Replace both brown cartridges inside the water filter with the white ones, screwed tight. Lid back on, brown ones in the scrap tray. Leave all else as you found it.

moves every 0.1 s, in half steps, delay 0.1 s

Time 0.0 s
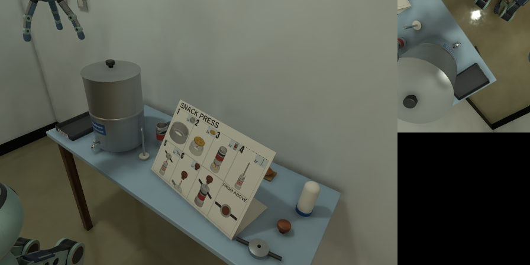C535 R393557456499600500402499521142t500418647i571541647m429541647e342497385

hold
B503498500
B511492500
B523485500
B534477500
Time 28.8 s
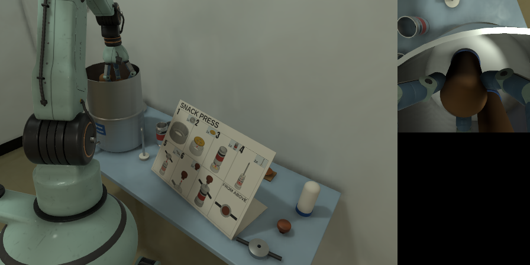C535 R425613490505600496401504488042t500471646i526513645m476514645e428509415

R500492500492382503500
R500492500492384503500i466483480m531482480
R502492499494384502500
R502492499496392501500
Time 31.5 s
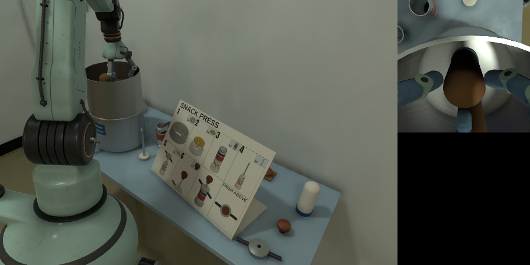C535 R425609490504600497400504493052t500466646i530517647m471517646e428508414

R500500500505618496500
R500502500506616495500
R500502500506618495500
R500500500506616498500
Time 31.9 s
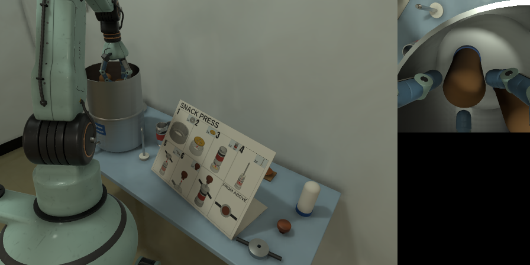C535 R425609490505600497432506573053t500465647i530517647m470517647e428509414

R500500500506616498500
R500500500506616498500
R500500500506618498500
R500500500505618496500
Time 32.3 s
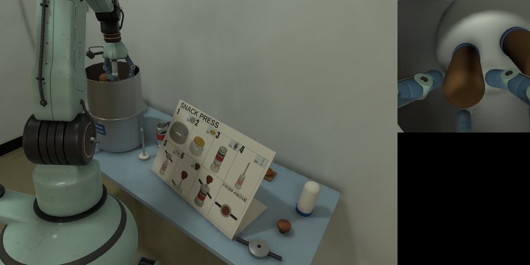C535 R425609490504600497513503599053t500465647i530517647m470517647e428509414

R500502500505616496500
R500502500508618497500
R500500500508616497500
R500500500506618498500
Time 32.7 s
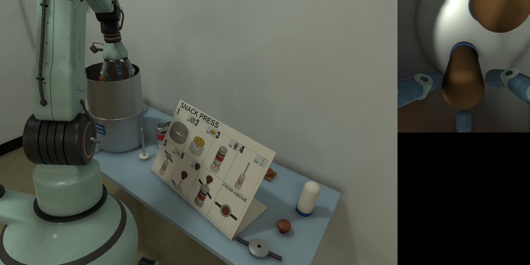C535 R425609490505600497585498553053t500465647i530517647m470517647e428508414

R500500500505616496500
R500500500505616496500
R500500500506616498500
R500502500508618497500
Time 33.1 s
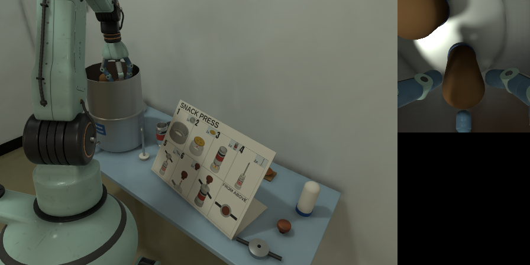C535 R425609490504600496595495468053t500465647i530517647m470517647e428509414

R500506500506616495500
R500512500505608496500
R500516500503594498500
R500512500503566498500t500512500i489494500m510494500
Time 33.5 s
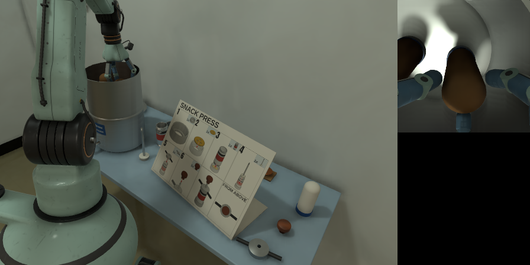C535 R425612490505600496542495409053t500465647i530517647m470517647e428509415

R500506500502530499500t500508498i491495497m510494497
Rt500504500i496498500m504498500
Rt500508497i489494496m512493495
Rt500520492i475487488m525485487
Rt500530485i464480477m537479476
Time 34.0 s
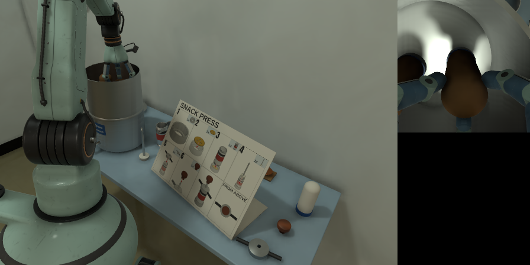C535 R425612490505600496530495405043t500471647i526514647m474515647e428509415

R500500500500482500500t500530485i463480476m537478476
R500498500498450501500
R502498499497418502500
R502498499495396504500m537480476
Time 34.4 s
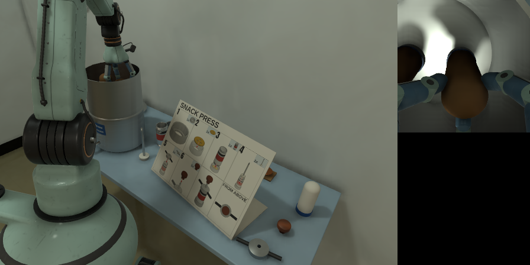C535 R425613490505600497560495420041t500472646i525515646m474514646e428509415

R500496500494386502500i465479477
R500496500494384502500
R502496499492382503500
R503496500492384503500
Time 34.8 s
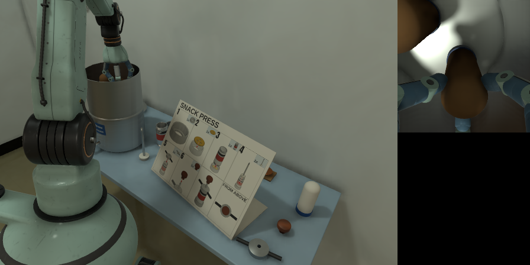C535 R425612490505600497600495495041t500472646i525515646m474514647e428509415

R503496500492384503500
R503496500492382503500
R503496500494384502500i467479479m539481475
R503494500494384502500
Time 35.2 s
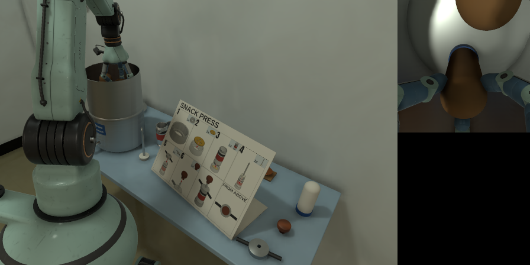C535 R425612490504600498568499574041t500472646i524514645m473513647e428509415

R501494502491384501500
R501494502491384501500
R501494502493382500500
R501494502493384500500
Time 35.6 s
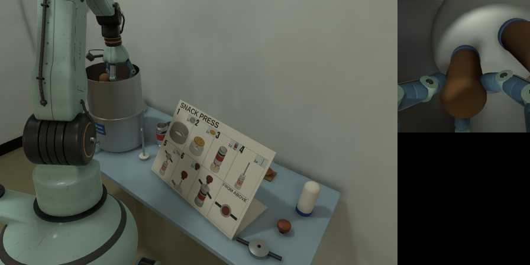C535 R425612490504600497487503599041t500471647i525513645m474513647e429509415

R501494502493382500500
R501494502494384502500
R501494502493384500500t500531484m538483476
R501494502493384500500
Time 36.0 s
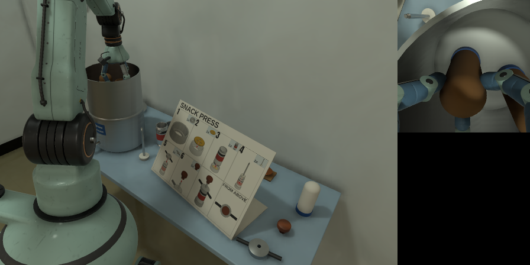C535 R425612490504600497415505553041t500471647i525513645m475513646e429509415

R501492502494382502500
R500492500496382501500
R500492500494382499500
R500492500494382499500i464482478m535481477
